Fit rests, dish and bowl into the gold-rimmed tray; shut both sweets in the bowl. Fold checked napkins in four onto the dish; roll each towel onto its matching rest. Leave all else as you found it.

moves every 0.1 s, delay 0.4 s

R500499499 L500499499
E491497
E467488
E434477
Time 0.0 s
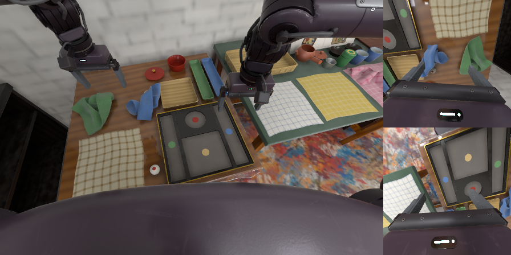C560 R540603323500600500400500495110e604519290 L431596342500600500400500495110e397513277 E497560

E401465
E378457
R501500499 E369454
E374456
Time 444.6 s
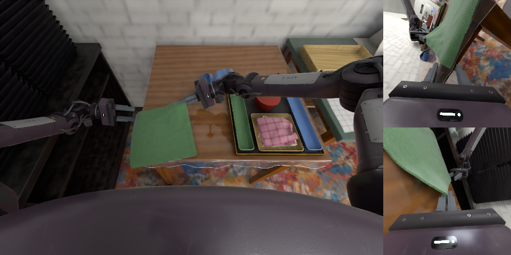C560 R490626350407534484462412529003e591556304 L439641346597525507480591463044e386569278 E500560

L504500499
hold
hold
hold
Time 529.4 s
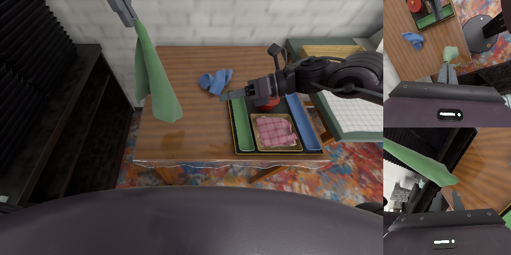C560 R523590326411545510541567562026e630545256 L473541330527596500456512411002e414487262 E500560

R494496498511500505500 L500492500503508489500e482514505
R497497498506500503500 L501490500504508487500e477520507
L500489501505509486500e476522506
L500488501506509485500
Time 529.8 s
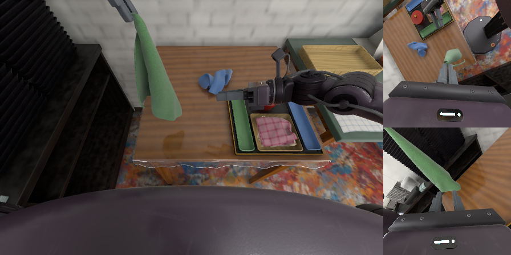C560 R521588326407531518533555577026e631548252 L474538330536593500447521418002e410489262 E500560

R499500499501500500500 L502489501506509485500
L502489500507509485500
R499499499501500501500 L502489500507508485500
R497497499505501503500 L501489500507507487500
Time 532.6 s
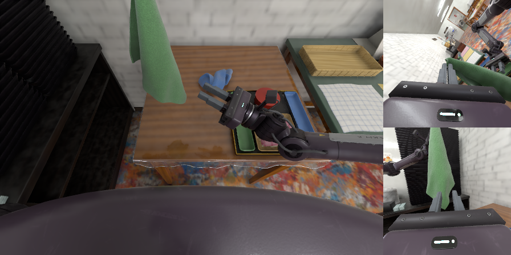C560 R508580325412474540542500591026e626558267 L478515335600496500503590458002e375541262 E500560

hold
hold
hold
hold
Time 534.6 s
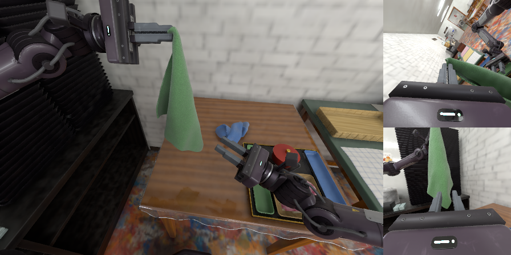C542 R523587319420474554555500583026e630564243 L495521333599496484497591458002e382547278 E509542

hold
hold
hold
hold
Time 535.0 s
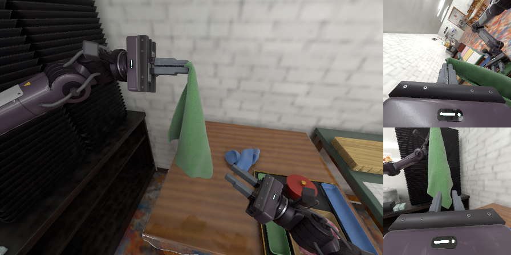C536 R527589317422474558559500580026e631566236 L500523333598496479494591458002e384549283 E512536

hold
hold
hold
hold
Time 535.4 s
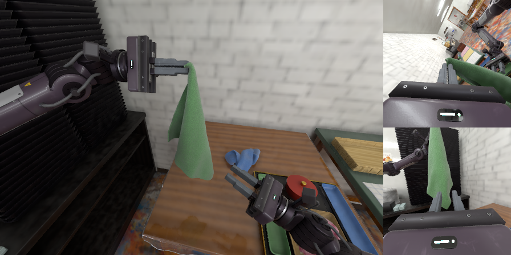C536 R528589317422474558560500580026e631566236 L500523333598496479494591458002e384549283 E512536

hold
hold
hold
hold
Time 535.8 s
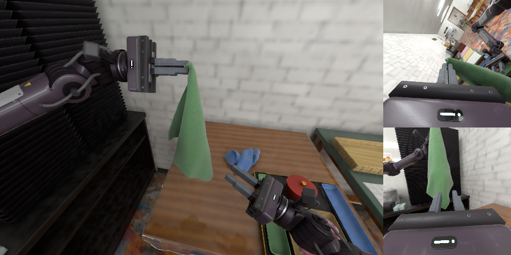C536 R528589317422474558560500580026e631566236 L500523333598496479494591458002e384549283 E512536

hold
hold
hold
hold
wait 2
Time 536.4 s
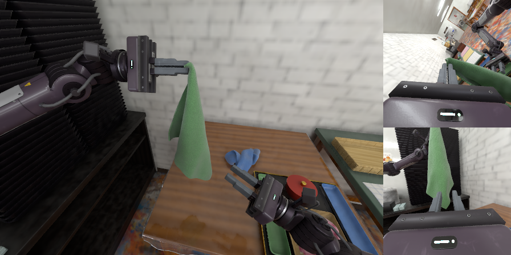C536 R528589317422474558560500580026e631566236 L500523333598496479494591458002e384549283 E512536

hold
hold
hold
hold
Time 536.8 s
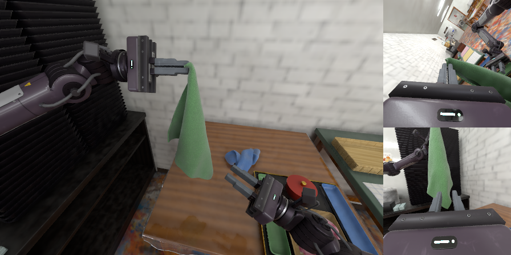C536 R528589317422474558560500580026e631566236 L500523333598496479494591458002e384549283 E512536

R500499497497500503500
R500500495493500506500 L501499499500499500500
R500500493489500508500 L502498498501498500500
R501500492487499510500e501505490 L502498498501498500500
R501500491487499511500e501507489 L502498498500498500500
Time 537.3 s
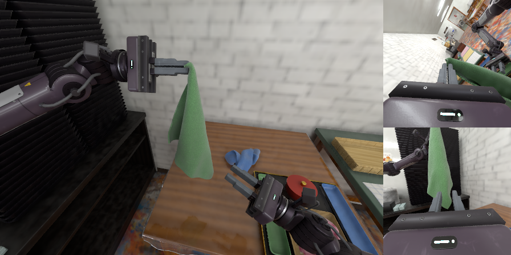C536 R528589317422474558560500580026e631566236 L500523333598496479494591458002e384549283 E512536

R500500491486499511500e501504491 L502498499500498500500
R500501492486499511500e500503494 L502498499500497500500
R500500492487499512500 L502498499
R500500491487499512500 L502499498500498500500
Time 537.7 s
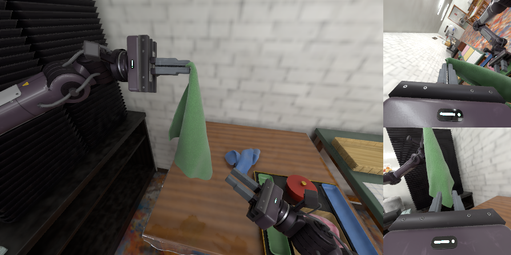C536 R528589315425475561558520579026e631568233 L501523333598497481495591458002e384549282 E512536

R500500491488499513500 L503498499500497500500
R501500492488499513500 L503497498500496500500
R500501492488499513500 L505496498500495500500
R500500492488499513500 L509495498500491500500
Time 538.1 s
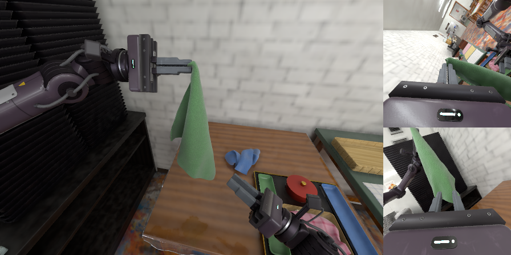C536 R528590312429475565551545573026e632569230 L502523333599497484496591458002e384549282 E512536

R498499493489499514500 L511494498500488500500
R498498494489500514500 L509495497500490500500
R497498495490499514500 L505496498500493500500
R496498496491499515500 L503498499500496500500
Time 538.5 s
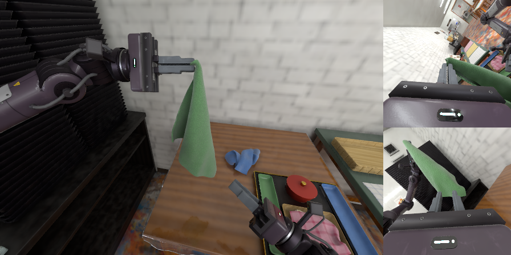C536 R528590309433474569539567563026e632571228 L504522332599497490498591458002e383549281 E512536

R496497497491499515500
R496497497491499515500 L501499499500499500500
R497497496491499516500e495511512
R497497495492499516500
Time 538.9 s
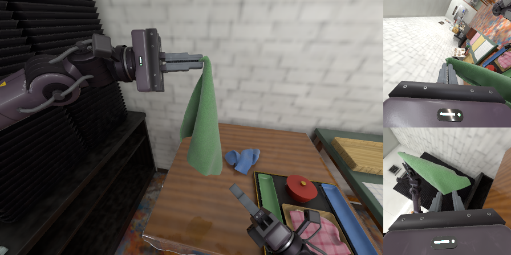C536 R527590306437472573522584550026e631574229 L507520332600497504504591458002e382548279 E512536

R496497496493499516500
R496498496493498516500 L501499499
R497498496493498516500 L501499499500499500500
R497497496493498516500
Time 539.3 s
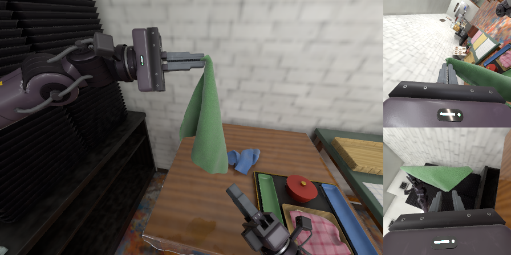C536 R525589305443469576500593538026e629578233 L508520332600497506505591458002e382548279 E512536

R497497496494497516500 L500499498501499500500
R496497496495497517500 L502498499501497500500
R496497496495497517500e491519501 L505497499500495500500
R496496497495497517500e491519499 L509495498500490500500
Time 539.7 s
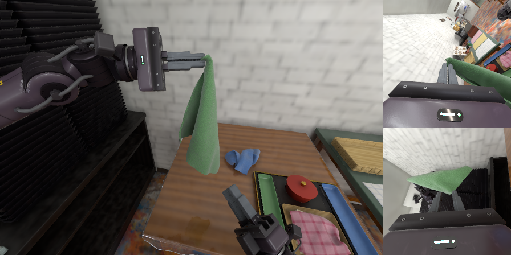C536 R524588304449464579476593527026e626585237 L508520332600497507505590458002e382548279 E512536

R496496498496496517500e490518499 L512494497500486500500
R496496499497496517500e489519499 L510495497500488500500
R496496499497497517500e488520500 L506497498500493500500
R496495500497496517500e486519500 L503498499500496499500
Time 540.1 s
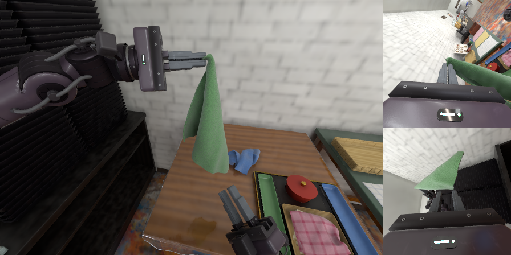C536 R522587302456459580449585516026e622594239 L510519332599498513508591458002e382547279 E512536

R495494500498495517500e486519496 L502499499500497499500
R495495500499495517500e485520493
R496495499500495517500e484519493 L502498498501498500500
R496495499500494517500e485517497
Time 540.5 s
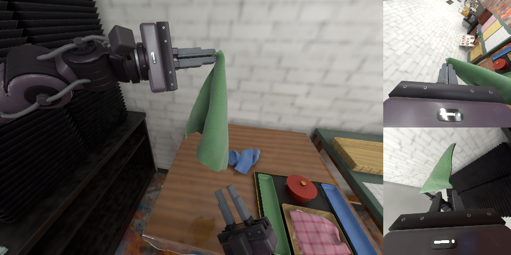C536 R520585303463453580430571509026e617601239 L513518332596498527513591460002e383546280 E512536

R496495500500494517500e485516496 L502498498500498500500
R495495501501493516500e484516494 L503498499500497500500
R495493502502493516500 L504498498500496500500
R494491507503493516500 L506498498500494500500
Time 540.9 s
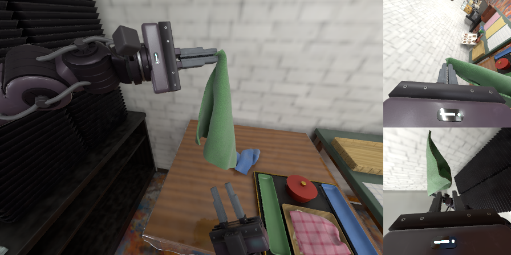C536 R518583303470446578414550502026e611609236 L514517332595497531516591461002e383545280 E512536

R492489513503494516500 L507497498500492499500
R490487519504494515500 L506498499500493500500
R489486522506495513500 L505498498500494500500
R491488519505496510500 L504498498500495500500
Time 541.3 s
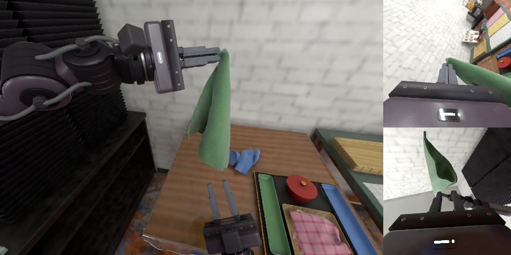C536 R516581304477438575404527493026e604616235 L515517332594497535517591461002e384544280 E512536

R494491513503497507500 L503499498501497500500
R498495505 L502499498
hold
R501500498500500500500
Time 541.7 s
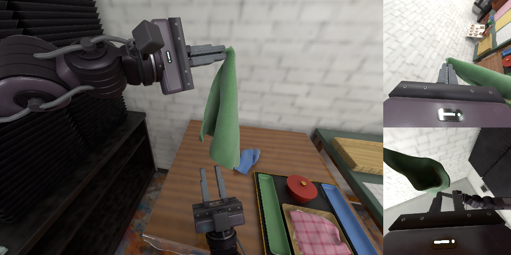C536 R512575312485429569401505485026e593622241 L517516332590497544521591463002e386541282 E512536

hold
hold
R500499499
hold
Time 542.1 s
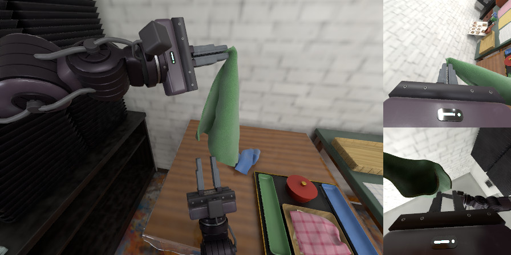C536 R510573316488426566402500482026e588623244 L518516332588497546522591464002e386540283 E512536

hold
hold
hold
hold
